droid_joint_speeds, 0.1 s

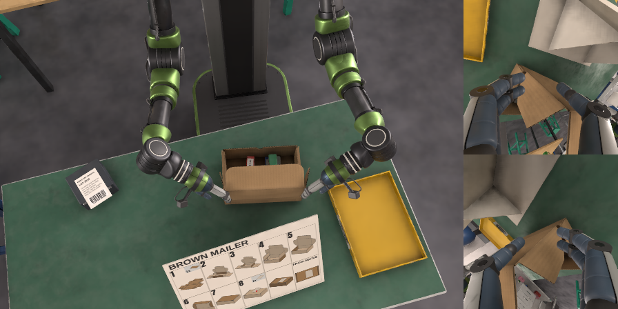R joints 8 20 88 61 -77 121, 658 -143 988, 18 43 -89, -52 -73 -45, 51, tips 0 -35 146, 12 33 147, -12 33 147. L joints 7 27 76 64 -82 114, 679 129 987, 11 -45 -89, 39 -80 46, 50, tips 0 34 146, 12 -33 147, -12 -33 147. Torso joints 684. Base. Camera 1022 -95 2210, -37 1 -93, 12 99 -4

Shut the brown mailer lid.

[-0.08, -0.24, 0.37, -0.06, 0.00, 0.15, 0.60, 0.000, 0.000, 0.000, 0.000, 0.000, 0.000, 0.000, 0.000, 0.000, -0.06, -0.27, 0.44, -0.04, -0.02, 0.18, 0.61, 0.000, 0.000, 0.000, 0.000, 0.000, 0.000, 0.000, 0.000, 0.000, 0.000, 0.000, 0.000, 0.00]
